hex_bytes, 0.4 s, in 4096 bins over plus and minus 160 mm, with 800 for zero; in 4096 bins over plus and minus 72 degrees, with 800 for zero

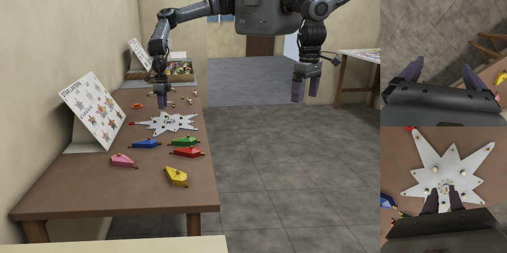R -156 449 1343, -1 100 0, 32 1 95, 28. L 398 301 953, 0 100 0, -81 0 -59, 94. Base. Camera 545, -1 39 92, 100 4 0

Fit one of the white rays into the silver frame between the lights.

A05D03802802800B2BB35800800800800800800000800800800
